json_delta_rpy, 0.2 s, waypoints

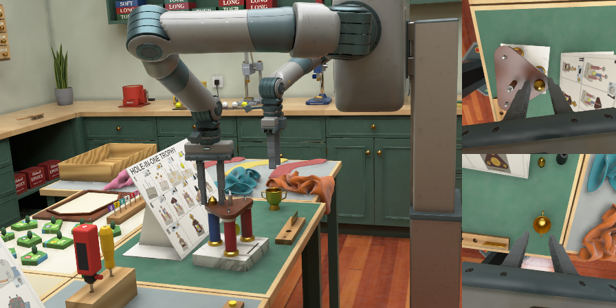R 405 -299 168, 0 0 -100, 1 -100 0, 45. L 468 121 166, 0 0 -100, 99 12 0, 39. Base. Camera -126 1547 642, 34 -91 -22, -94 -34 -6

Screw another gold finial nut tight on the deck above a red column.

{"right": {"position": {"x": 9.4, "y": 3.4, "z": 20.0}, "rotation": {"roll": 0.0, "pitch": 0.2, "yaw": 0.0}}, "left": {"position": {"x": 0.0, "y": 0.0, "z": 30.0}, "rotation": {"roll": 0.1, "pitch": -0.1, "yaw": 0.0}}, "base": {"forward": -0.1, "left": -0.4, "turn_left": 0.0}}
